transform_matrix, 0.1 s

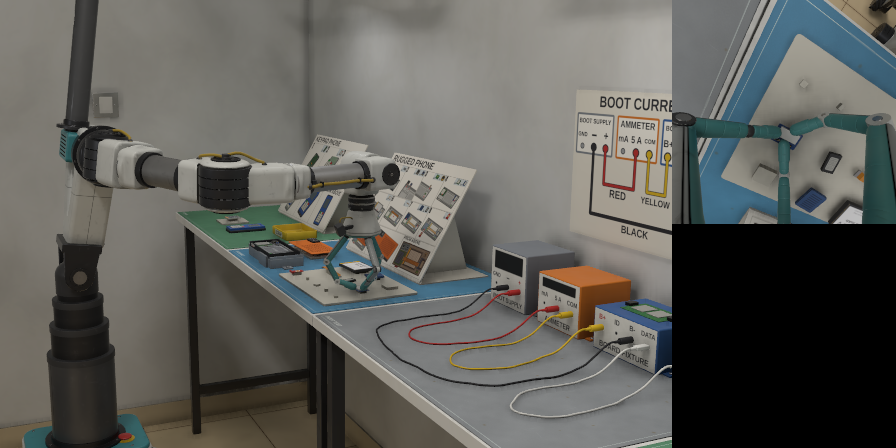R 562 -450 -5, 0 0 -100, 0 100 0, 13, tips 0 -10 167, 14 8 168, -11 6 168. Base. Camera -232 -2102 518, 40 90 -19, 91 -41 0
matrix: -1.000 0.002 -0.004 0.562 0.002 1.000 0.000 -0.450 0.004 0.000 -1.000 -0.005; gripper: 0.013; thumb: 0.000 -0.010 0.167; index: 0.014 0.008 0.168; middle: -0.011 0.006 0.168
base: 0.000 0.000 0.000

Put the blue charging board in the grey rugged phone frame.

matrix: -1.000 0.002 -0.004 0.563 0.002 1.000 0.000 -0.449 0.004 0.000 -1.000 -0.005; gripper: 0.000; thumb: 0.000 -0.009 0.165; index: 0.008 0.005 0.165; middle: -0.007 0.004 0.165
